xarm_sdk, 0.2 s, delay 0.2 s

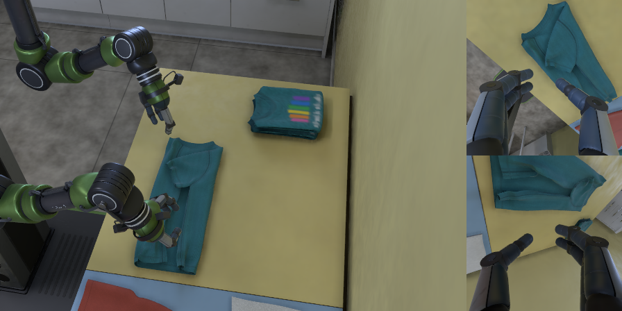R 532 -168 936, 26 57 -78, -42 79 44, 35, tips 0 -27 146, 12 25 147, -12 26 147. L 433 126 932, 7 1 -100, 70 -71 4, 35, tips 0 27 146, 12 -26 147, -12 -25 147. Base. Camera 777 -811 1994, -10 63 -77, 99 16 0
right.set_servo_cartesian([532.1, -168.2, 935.8, 150.5, 26.5, -166.3])
right.set_gripper_position(236)
right.move_thumb(0.0, -26.7, 145.5)
right.move_index(11.5, 25.4, 146.8)
right.move_middle(-11.5, 25.5, 146.7)
left.set_servo_cartesian([433.1, 126.3, 932.3, 177.6, -3.0, 44.5])
left.set_gripper_position(238)
left.move_thumb(0.0, 26.9, 145.7)
left.move_index(11.5, -25.5, 146.8)
left.move_middle(-11.5, -25.4, 146.7)
base.move(0.0, 0.0, 0.0)

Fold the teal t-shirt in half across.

right.set_servo_cartesian([543.0, -178.9, 930.8, 137.8, 24.2, -187.1])
right.set_gripper_position(237)
right.move_thumb(0.0, -26.1, 146.0)
right.move_index(11.5, 25.5, 146.8)
right.move_middle(-11.5, 25.7, 146.7)
left.set_servo_cartesian([433.5, 103.5, 924.7, 177.6, -3.2, 40.4])
left.move_thumb(0.0, 26.6, 145.2)
left.move_index(11.5, -25.7, 146.7)
left.move_middle(-11.5, -25.6, 146.6)
base.move(0.0, -0.1, 0.0)
